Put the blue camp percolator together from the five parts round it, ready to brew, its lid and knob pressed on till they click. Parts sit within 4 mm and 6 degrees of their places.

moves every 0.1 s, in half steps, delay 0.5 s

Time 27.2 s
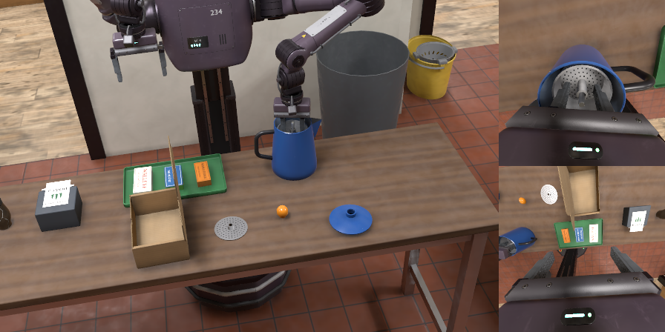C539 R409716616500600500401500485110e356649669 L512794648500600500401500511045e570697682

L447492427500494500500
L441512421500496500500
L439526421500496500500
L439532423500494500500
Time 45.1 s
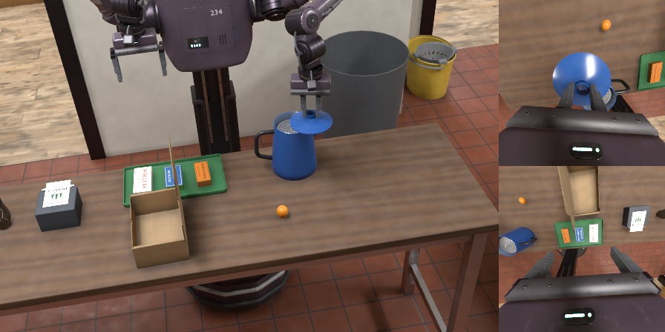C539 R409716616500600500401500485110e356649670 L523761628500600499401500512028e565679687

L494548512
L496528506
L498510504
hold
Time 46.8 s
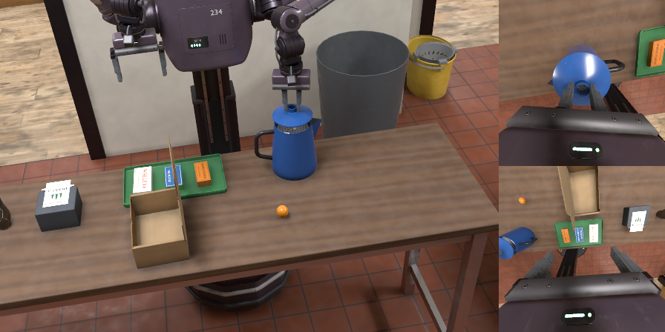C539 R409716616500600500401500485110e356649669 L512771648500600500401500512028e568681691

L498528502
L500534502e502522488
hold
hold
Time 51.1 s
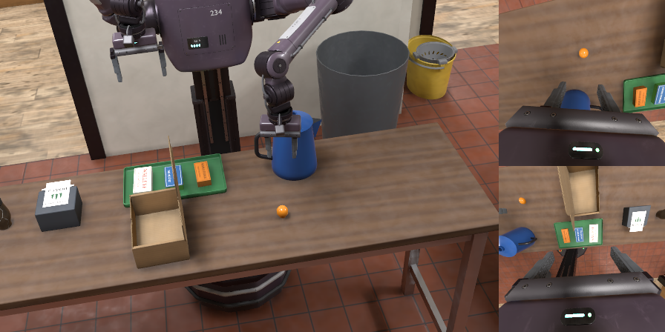C539 R409716616500600500401500485110e356649670 L501780599500600501401500512060e541683655

L500534502
hold
hold
hold
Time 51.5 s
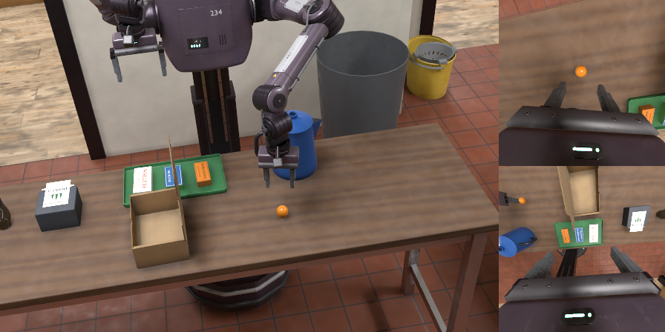C539 R409716616500600500401500485110e356649670 L499800590500600500401500512060e534697646

hold
hold
L502522504
L504546506e498538496
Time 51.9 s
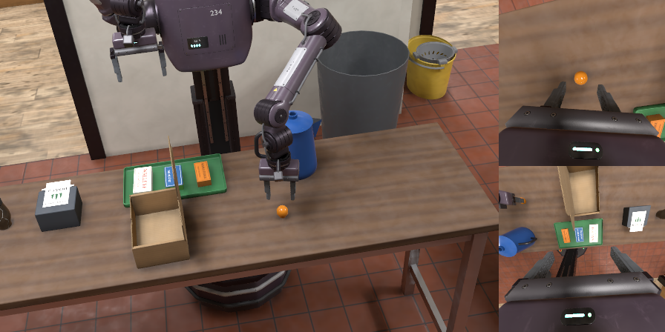C539 R409716616500600500401500485110e356649670 L499809589500600500401500512060e533702645

L504560504e494548496
L504560502
L500550504
L498534502
L500520502
hold
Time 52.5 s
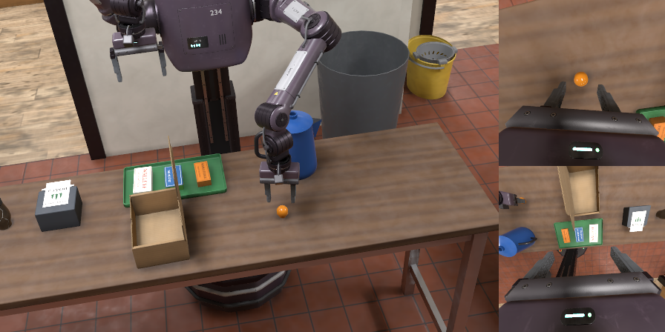C539 R409715616500600500401500485110e356649669 L500813590500600500401500512060e533706644

hold
hold
L500500502500500500460
L500500502500500500460
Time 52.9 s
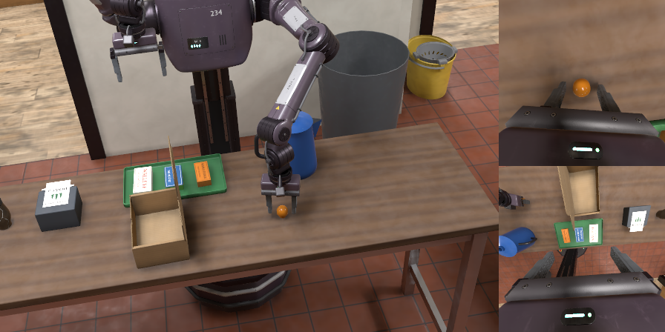C539 R409715616500600500401500485110e356649670 L500824590500600500401500512060e531713643

L500500502500500500460
hold
L500502502500500500460
L500502502500500500460
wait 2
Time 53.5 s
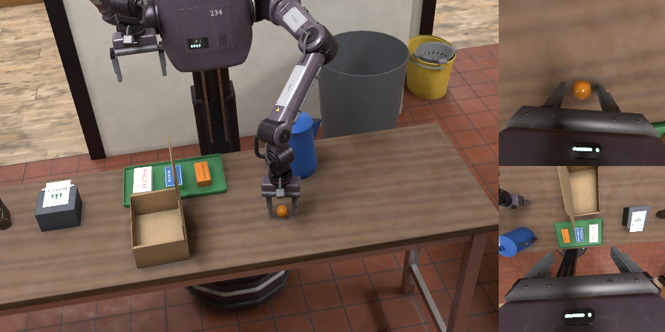C539 R409716616500600500401500485110e356649670 L500825590500600500401500512060e531714643

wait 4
L500470504
L500438504
L500414502
L500406506e518442512
L502400508e516440514
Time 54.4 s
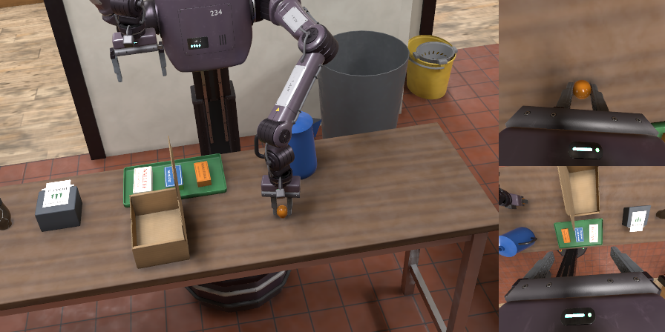C539 R409716616500600500401500485110e356649670 L500825590500600500401500512032e531714643

L504400510e516440518
L502402514e514444520
L504402520e518448524
L505406530e521448530
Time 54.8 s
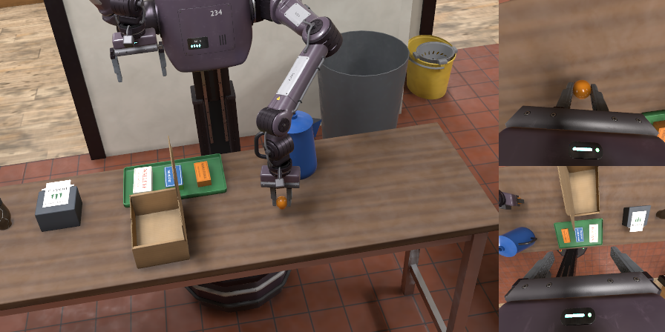C539 R409716616500600500401500485110e356649670 L500813590500600500401500512032e535707645

L507410538e519444534
L511428554e525446542
L513448568e535460549
L517466582e541466557
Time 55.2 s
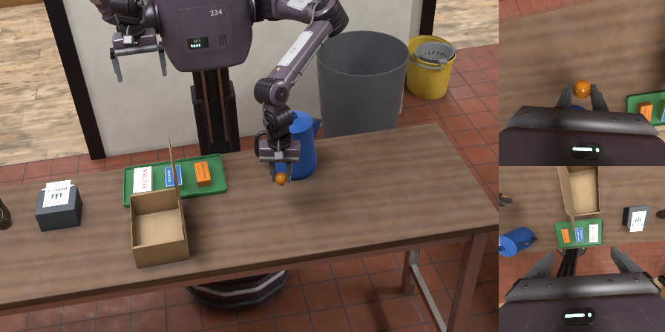C539 R409716616500600500401500485110e356649670 L500791592500600500401500512032e539694649

L518478592e545472563
L518484598e549486565
L518484600e549498567
L518484600e547502569
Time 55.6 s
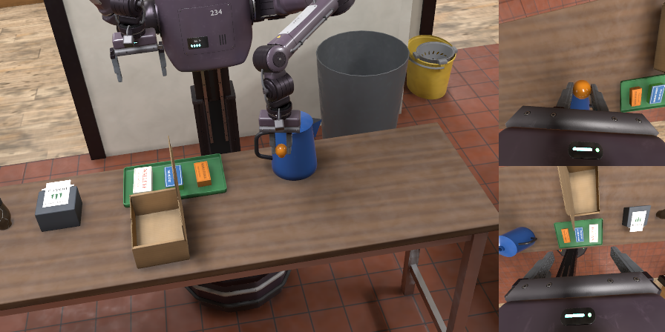C539 R409716616500600500401500485110e356649670 L502771600500600500401500512032e544682658

L518486598e539494575
L518496592e533500571
L515508582e533516559
L511522556
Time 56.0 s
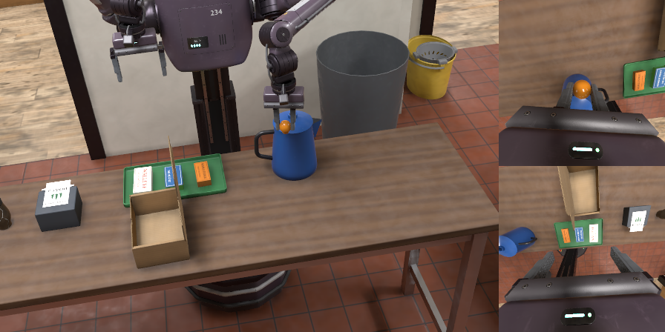C539 R409715616500600500401500485110e356649670 L506765619500600499401500512032e555676671

L505532530
L502524512
hold
hold
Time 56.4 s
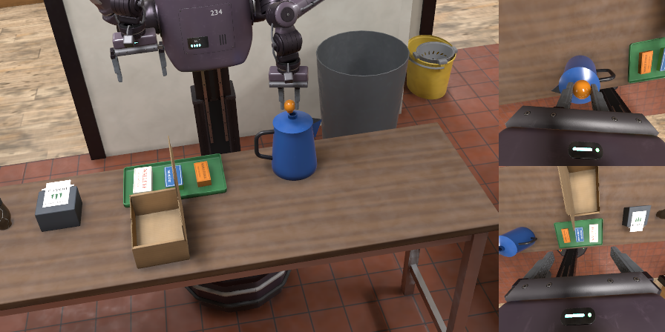C539 R409716616500600500401500485110e356649669 L510762640500600499401500512032e564677688

hold
L500516502
L500530502
L498534502
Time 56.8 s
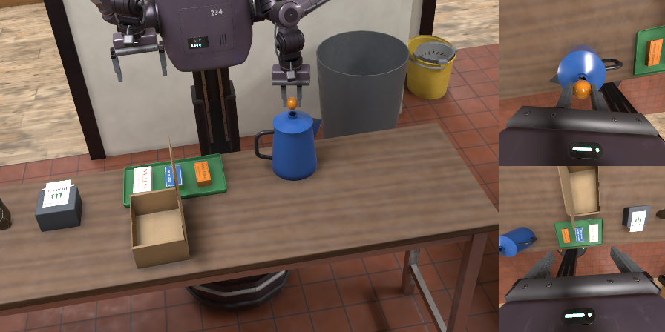C539 R410716616500600500401500485110e356649669 L512767648500600500401500512032e568681692

L498530502
L500524502
L500522502
L498526504
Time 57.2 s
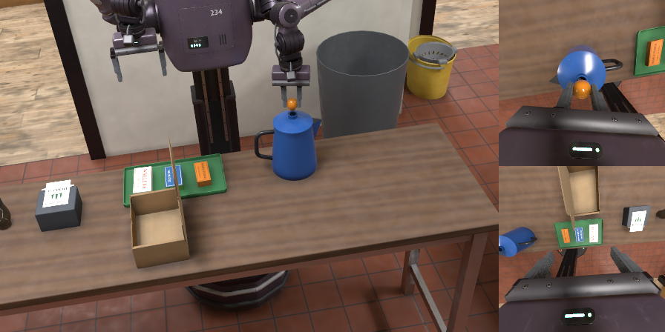C539 R409715616500600500401500485110e356649669 L512768648500600500401500512032e568681692

L498532504
L498534504
L500532504
L500522504
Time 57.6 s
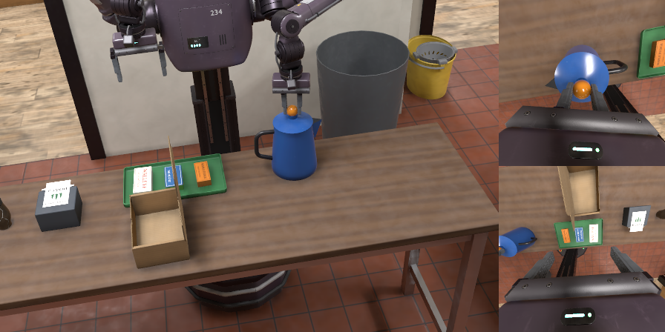C539 R409715616500600500401500485110e356649669 L512774648500600500401500512032e568683689

L500512504e496496498
L498502504
L498494504
hold
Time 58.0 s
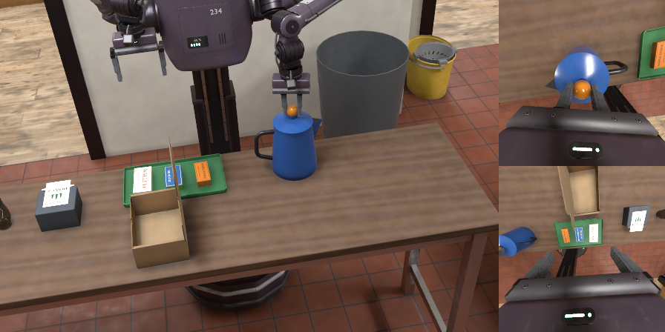C539 R409716616500600500401500485110e356649669 L512774648501600499401501511033e568683689

hold
L498494502
hold
L498502502
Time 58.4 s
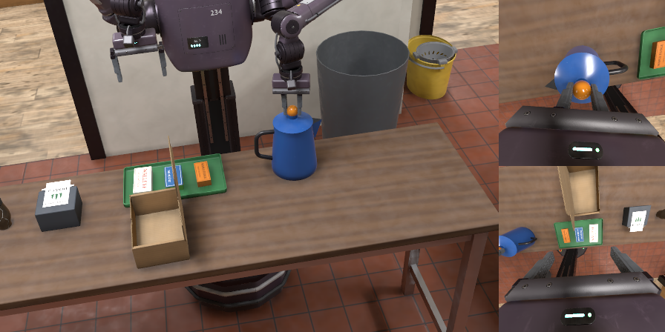C539 R409716616500600500401500485110e356649669 L512775648500600499401500511032e568683690

hold
hold
L500500502
hold
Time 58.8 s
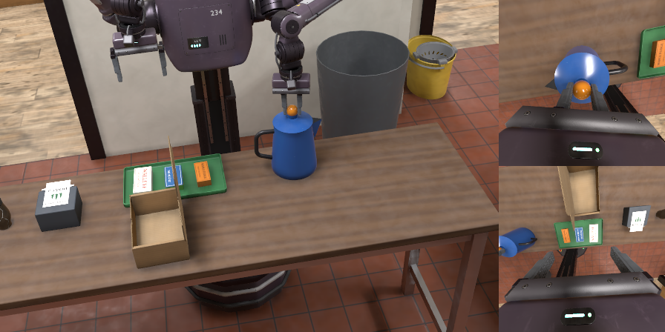C539 R409715616500600500401500485110e356649670 L511774648500600500401500512032e568683689

L498502502500500500500
hold
hold
hold
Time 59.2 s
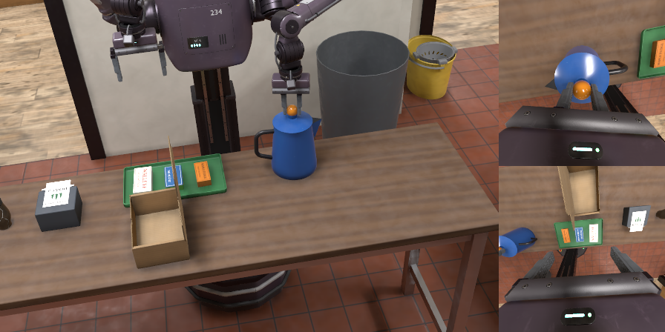C539 R409715616500600500401500485110e356649669 L511774648500600500401500512032e568683689

L500502500500500500528
hold
hold
hold
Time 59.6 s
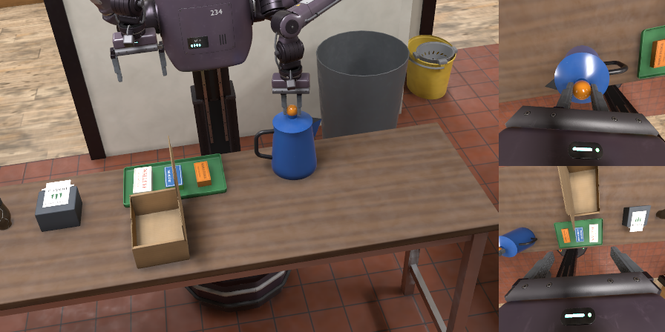C539 R409715616500600500401500485110e356649669 L511774649500600500401500512032e568683689

hold
hold
hold
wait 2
L500464502500500500540
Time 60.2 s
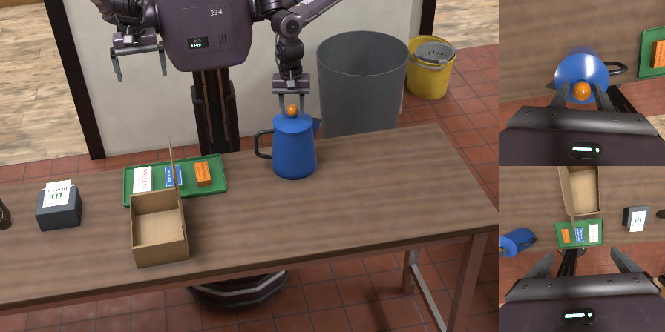C539 R409716616500600500401500485110e356649669 L511775648500600500401500512055e568683689

L496428500500500500540
L484420500500500500540
L466430497502500500540e476456496
L436446493502500500540e459444469
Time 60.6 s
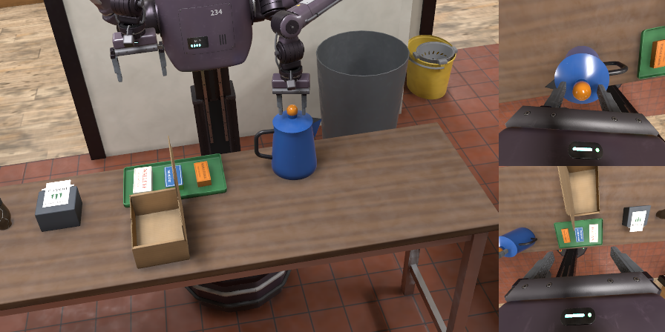C539 R409715616500600500401500485110e356649669 L511775648500600500401500512060e568683689

L414462489500500500527e445444449
L410476488e443454445
L422488491
L450510495
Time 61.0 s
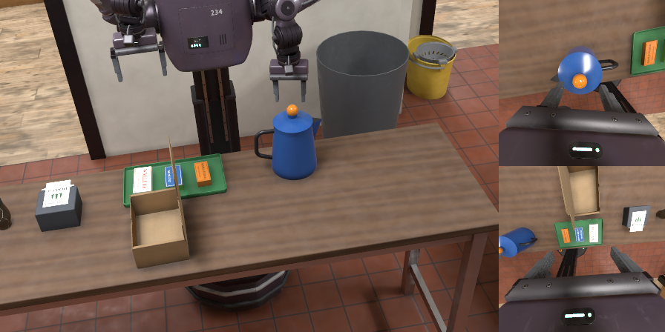C539 R410715616500600500401500485110e356649669 L509760648500600500401500512076e567679692

L476528500
L492522500
hold
L500502502
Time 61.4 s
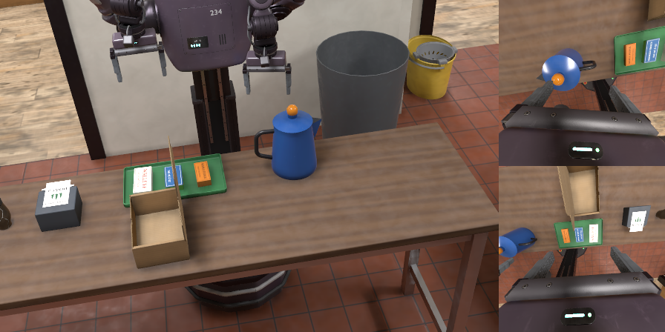C539 R409716615500600500401500485110e356649669 L492752645501600500401501512110e556668683

hold
hold
L500502502
hold
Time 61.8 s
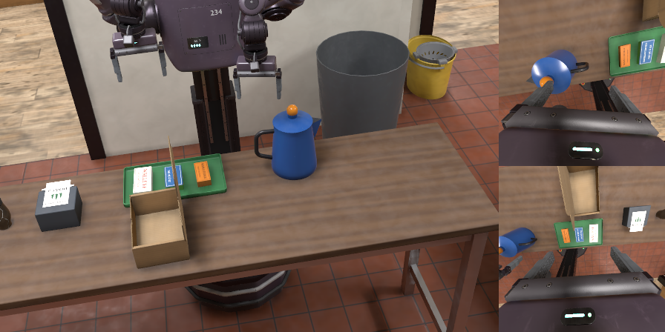C539 R409716616500600500401500485110e356649669 L487756644500600500401500512110e551667677

hold
hold
hold
hold
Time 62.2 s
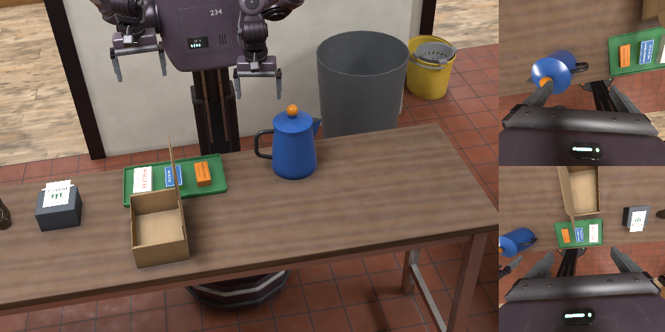C539 R409716616500600500401500485110e356649669 L487756644500600500401500512110e551667677

hold
hold
hold
hold
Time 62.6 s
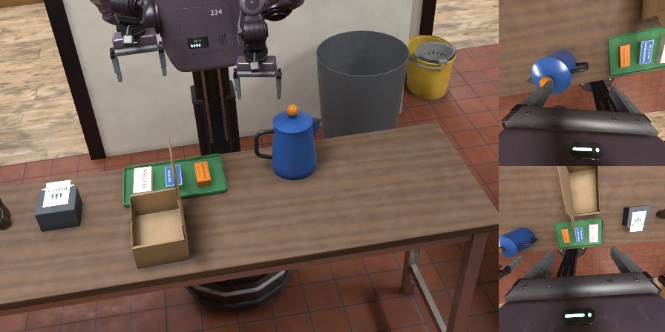C539 R409716616500600500401500485110e356649669 L487756644500600500401500512110e551667677

done
